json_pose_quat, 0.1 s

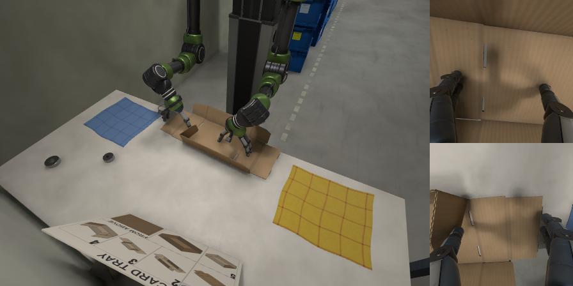R 482 -65 53, 0 0 -100, 4 -100 0, 126, tips 0 -75 145, 12 74 146, -12 74 147. L 432 215 16, 0 0 -100, 5 -100 0, 126, tips 0 75 146, 12 -74 146, -12 -74 147. Base. Camera 947 469 693, -54 -37 -76, -55 83 -2
{"right": {"position": [0.482, -0.065, 0.053], "rotation": [0.000, -1.000, -0.022, 0.000], "gripper": 0.126, "thumb": [0.000, -0.075, 0.145], "index": [0.012, 0.074, 0.146], "middle": [-0.012, 0.074, 0.147]}, "left": {"position": [0.432, 0.215, 0.016], "rotation": [0.002, -1.000, -0.027, -0.002], "gripper": 0.126, "thumb": [0.000, 0.075, 0.146], "index": [0.012, -0.074, 0.146], "middle": [-0.012, -0.074, 0.147]}, "base": [0.000, 0.000, 0.000]}

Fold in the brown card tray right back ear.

{"right": {"position": [0.484, -0.055, 0.052], "thumb": [0.000, -0.076, 0.145], "index": [0.012, 0.073, 0.147], "middle": [-0.012, 0.073, 0.147]}, "left": {"position": [0.430, 0.215, 0.009], "rotation": [0.000, -1.000, -0.027, 0.000], "gripper": 0.117, "thumb": [0.000, 0.070, 0.148], "index": [0.012, -0.070, 0.147], "middle": [-0.012, -0.068, 0.149]}}
